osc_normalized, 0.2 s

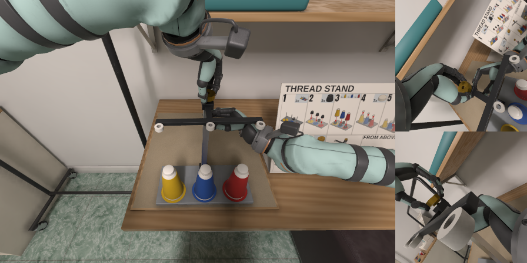R 487 -26 1033, -6 100 5, 100 7 0, 11, tips 13 26 104, 18 49 106, 3 50 105. L 484 -21 1104, -1 0 -100, -91 42 1, 22, tips 13 -23 104, 21 -58 105, 5 -58 105. Base. Head 0 31. Camera 208 -1 1274, 71 0 -71, 0 -100 0

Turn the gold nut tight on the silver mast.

[0.000, 0.000, 0.000, 0.000, 0.000, 0.000, 1.00, 0.000, 0.000, 0.000, 0.000, 0.000, 0.000, 0.000, 0.000, 0.000, 0.000, 0.000, 0.000, -0.012, -0.005, -0.643, 0.82, 0.000, 0.000, 0.000, 0.000, 0.000, 0.000, 0.000, 0.000, 0.000, 0.000, 0.000, 0.000, 0.000, 0.000]
